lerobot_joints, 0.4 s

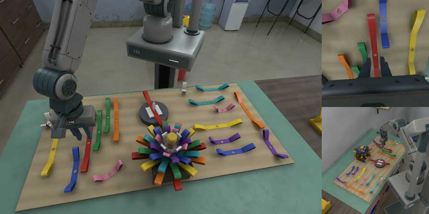R joints 3 54 2 81 -3 46 -31, 664 -13 57, 0 0 -100, 52 -86 0, 23. Torso joints 593. Base. Camera 866 318 545, -64 -22 -74, -36 93 4
{"j1.pos": 2.9, "j2.pos": 53.6, "j3.pos": 2.5, "j4.pos": 80.9, "j5.pos": -2.8, "j6.pos": 45.8, "j7.pos": -30.6, "grip.pos": 21, "t1.pos": 592.7, "forward.pos": 0.0, "left.pos": 0.0, "turn_left.pos": 0.0}

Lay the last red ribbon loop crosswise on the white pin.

{"j1.pos": 2.8, "j2.pos": 56.9, "j3.pos": 2.4, "j4.pos": 80.4, "j5.pos": -2.9, "j6.pos": 42.9, "j7.pos": -30.5, "grip.pos": 21, "t1.pos": 592.8, "forward.pos": -0.2, "left.pos": 0.0, "turn_left.pos": 0.0}
